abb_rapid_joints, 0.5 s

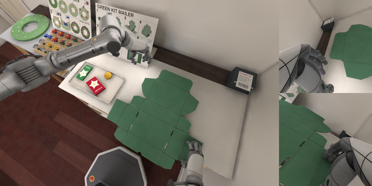R joints -23 21 -14 114 3 -32 23, 440 -314 24, 29 13 -95, 96 -2 29, 73, tips 11 5 134, 25 94 136, 6 95 135, -11 97 131. L joints 48 29 -43 84 57 -64 -6, 724 81 193, -1 0 -100, -60 80 0, 44, tips 14 -23 134, 25 -95 135, 6 -71 135, -11 -73 131. Torso joints 924. Base. Camera 357 -130 728, 35 22 -91, 46 -89 -4
T_ROB_R: MoveAbsJ [-23.1,21.3,-14.2,113.9,3.0,-32.4,23.4], vmax, fine, tool0;
T_ROB_R: g_MoveTo 73.3;
T_ROB_R: Set_thumb [11.1,5.0,134.3];
T_ROB_R: Set_index [24.7,93.7,135.8];
T_ROB_R: Set_middle [6.3,95.2,135.2];
T_ROB_R: Set_ring [-11.3,97.1,131.1];
T_ROB_L: MoveAbsJ [48.2,28.9,-42.9,84.4,57.3,-63.8,-5.5], vmax, fine, tool0;
T_ROB_L: g_MoveTo 43.8;
T_ROB_L: Set_thumb [14.1,-23.2,133.9];
T_ROB_L: Set_index [24.9,-95.3,135.3];
T_ROB_L: Set_middle [6.3,-71.0,135.3];
T_ROB_L: Set_ring [-11.1,-72.8,131.0];
Set_torso [924.5];
Set_base [0.0,0.0,0.0];

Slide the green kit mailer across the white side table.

T_ROB_R: MoveAbsJ [-28.6,13.5,-10.6,103.9,-0.2,2.1,15.8], vmax, fine, tool0;
T_ROB_R: g_MoveTo 56.8;
T_ROB_R: Set_thumb [11.1,11.5,134.1];
T_ROB_R: Set_index [24.7,92.4,135.8];
T_ROB_R: Set_middle [6.5,93.8,135.2];
T_ROB_R: Set_ring [-11.3,97.0,131.1];
T_ROB_L: MoveAbsJ [61.7,16.9,-45.0,61.0,67.2,-62.1,-22.4], vmax, fine, tool0;
T_ROB_L: g_MoveTo 33.8;
T_ROB_L: Set_thumb [14.9,-28.0,133.9];
T_ROB_L: Set_index [25.1,-95.0,135.4];
T_ROB_L: Set_middle [6.2,-61.2,135.4];
T_ROB_L: Set_ring [-11.1,-64.9,131.0];
Set_base [0.1,0.0,0.0];
